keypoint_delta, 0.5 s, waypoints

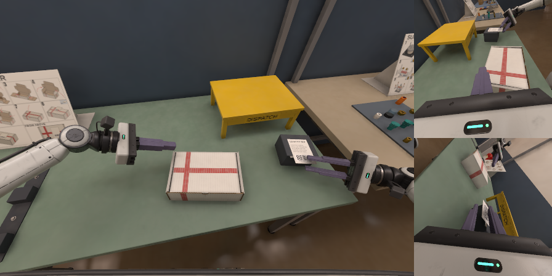R 373 501 302, -91 21 35, 3 -82 57, 30. L -123 440 335, 84 47 27, 30 0 -95, 0. Base. Head 0 50. Camera 577, 0 76 64, 100 0 0

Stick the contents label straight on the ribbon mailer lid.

R499500501502475517500524483 B500500500 E500500
